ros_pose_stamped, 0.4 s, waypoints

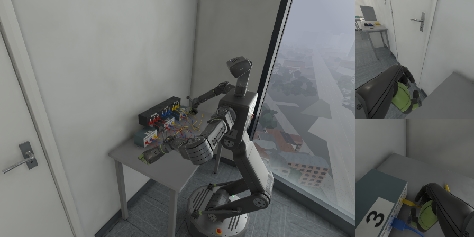R 558 -461 771, 41 21 -89, 0 -97 -23, 9, tips 18 30 107, 18 64 108, 7 43 74, -10 40 66, -21 39 59. L 399 428 897, 60 -22 -77, -34 -94 0, 11, tips 17 -29 107, 18 -66 108, 7 -43 74, -10 -41 66, -21 -39 60. Base. Camera -173 1086 1609, 43 -78 -46, -86 -51 5
right_pose: {position: {x: 0.5582, y: -0.4608, z: 0.7711}, orientation: {x: -0.972, y: 0.024, z: -0.207, w: 0.111}}
right_gripper: {position: 0.0089}
right_thumb: {thumb_x: 0.0179, thumb_y: 0.0299, thumb_z: 0.1065}
right_index: {index_x: 0.0175, index_y: 0.0643, index_z: 0.1079}
right_middle: {middle_x: 0.0066, middle_y: 0.0432, middle_z: 0.0744}
right_ring: {ring_x: -0.0097, ring_y: 0.0404, ring_z: 0.0657}
right_little: {little_x: -0.0214, little_y: 0.0390, little_z: 0.0594}
left_pose: {position: {x: 0.3992, y: 0.4279, z: 0.8969}, orientation: {x: 0.925, y: -0.163, z: 0.337, w: 0.060}}
left_gripper: {position: 0.0110}
left_thumb: {thumb_x: 0.0171, thumb_y: -0.0287, thumb_z: 0.1067}
left_index: {index_x: 0.0176, index_y: -0.0660, index_z: 0.1076}
left_middle: {middle_x: 0.0066, middle_y: -0.0434, middle_z: 0.0743}
left_ring: {ring_x: -0.0096, ring_y: -0.0407, ring_z: 0.0657}
left_little: {little_x: -0.0210, little_y: -0.0388, little_z: 0.0596}
base: {forward: 0.0000, left: 0.0000, turn_left: 0.000}

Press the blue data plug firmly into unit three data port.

right_pose: {position: {x: 0.5582, y: -0.4608, z: 0.7751}, orientation: {x: -0.972, y: 0.024, z: -0.207, w: 0.111}}
right_gripper: {position: 0.0114}
right_thumb: {thumb_x: 0.0169, thumb_y: 0.0269, thumb_z: 0.1065}
right_index: {index_x: 0.0165, index_y: 0.0673, index_z: 0.1079}
right_middle: {middle_x: 0.0066, middle_y: 0.0433, middle_z: 0.0746}
right_ring: {ring_x: -0.0098, ring_y: 0.0403, ring_z: 0.0656}
right_little: {little_x: -0.0213, little_y: 0.0390, little_z: 0.0596}
left_pose: {position: {x: 0.3988, y: 0.4277, z: 0.8971}, orientation: {x: 0.926, y: -0.163, z: 0.336, w: 0.060}}
left_thumb: {thumb_x: 0.0174, thumb_y: -0.0286, thumb_z: 0.1066}
left_index: {index_x: 0.0168, index_y: -0.0659, index_z: 0.1076}
left_middle: {middle_x: 0.0066, middle_y: -0.0435, middle_z: 0.0744}
left_little: {little_x: -0.0207, little_y: -0.0387, little_z: 0.0597}
base: {forward: 0.0001, left: -0.0001, turn_left: 0.000}
